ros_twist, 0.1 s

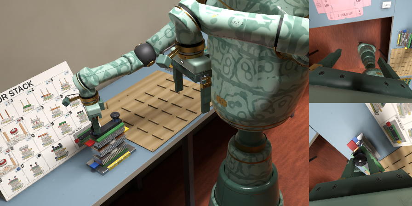R 549 -239 180, -2 -1 -100, -14 -99 1, 35. L 426 255 527, 0 0 -100, 0 -100 0, 110. Base. Camera 880 987 1068, -36 -76 -54, -88 47 -8

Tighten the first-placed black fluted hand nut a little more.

right_twist: {linear: {x: 0.000, y: 0.000, z: 0.000}, angular: {x: 0.00, y: 0.00, z: 0.00}}
right_gripper: {position: 0.000}
left_twist: {linear: {x: 0.000, y: 0.000, z: 0.000}, angular: {x: 0.00, y: 0.00, z: 0.00}}
left_gripper: {position: 0.110}
cmd_vel: {linear: {x: 0.000, y: 0.000}, angular: {z: 0.00}}
